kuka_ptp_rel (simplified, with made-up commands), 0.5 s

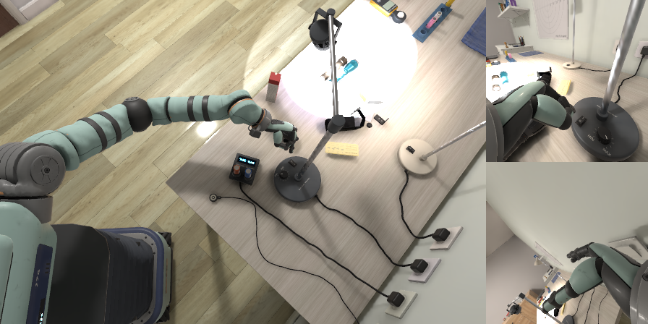R joints 49 42 30 128 -130 82 -109, 534 -234 1084, 25 97 7, 97 -25 -4, 81, tips 13 -10 103, 18 89 104, 3 90 105. L joints 43 49 -3 78 -129 54 -158, 701 348 712, 27 -64 -72, -93 -36 -2, 0, tips 24 -44 71, 14 -43 105, 5 -38 68. Torso joints 87. Camera 541 48 1546, 3 31 -95, 100 -5 1

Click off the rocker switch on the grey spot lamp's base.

L: PTP_REL {A1 0.41, A2 -0.85, A3 -0.58, A4 -0.77, A5 -0.41, A6 -0.76, A7 0.08}
L: SET_thumb({thumb_x -0.9, thumb_y 1.2, thumb_z -0.9})
L: SET_index({index_x 0.5, index_y 0.2, index_z 0.7})
L: SET_middle({middle_x 0.2, middle_y -0.7, middle_z -3.5})
